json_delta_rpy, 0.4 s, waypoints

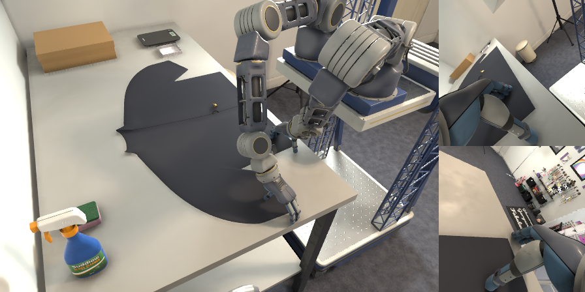R 595 269 12, 0 0 -100, -37 93 0, 81, tips 13 -11 103, 18 89 104, 3 90 105, -11 90 102. L 414 42 12, -12 -5 -99, -9 100 -4, 81, tips 13 10 103, 18 -89 104, 4 -89 105, -11 -90 102. Camera 995 674 743, -33 -66 -67, -89 45 -1

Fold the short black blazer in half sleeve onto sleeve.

{"right": {"position": {"x": 1.0, "y": -3.5, "z": -2.0}, "rotation": {"roll": 0.0, "pitch": 0.1, "yaw": 0.0}, "grip": 0.93, "thumb": {"thumb_x": 0.0, "thumb_y": 7.8, "thumb_z": 1.0}, "index": {"index_x": -0.1, "index_y": -8.4, "index_z": 0.7}, "middle": {"middle_x": 0.0, "middle_y": -6.7, "middle_z": -0.2}, "ring": {"ring_x": 0.1, "ring_y": -7.7, "ring_z": 0.1}}, "left": {"position": {"x": 0.7, "y": -2.5, "z": -1.6}, "rotation": {"roll": 0.7, "pitch": 0.3, "yaw": 0.0}, "grip": 0.90, "thumb": {"thumb_x": 0.1, "thumb_y": -8.4, "thumb_z": 1.5}, "index": {"index_x": -0.1, "index_y": 8.4, "index_z": 1.2}, "middle": {"middle_x": -1.0, "middle_y": 6.0, "middle_z": 1.0}, "ring": {"ring_x": 0.1, "ring_y": 7.7, "ring_z": 0.1}}}
